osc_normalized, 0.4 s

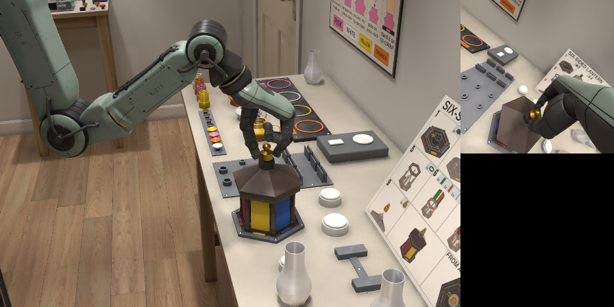R 496 -233 1027, -5 -1 -100, 96 -27 -5, 12, tips 19 35 149, 21 78 150, 8 54 84, -14 49 74. Base. Camera 20 -1108 1556, 36 80 -47, 90 -43 -3

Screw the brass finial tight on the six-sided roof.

[0.000, 0.000, 0.000, 0.000, 0.000, 0.000, 0.88, -0.109, 0.042, 0.002, 0.100, -0.038, 0.001, 0.000, 0.000, 0.000, 0.000, 0.000, 0.000, 0.000, 0.000, 0.000]
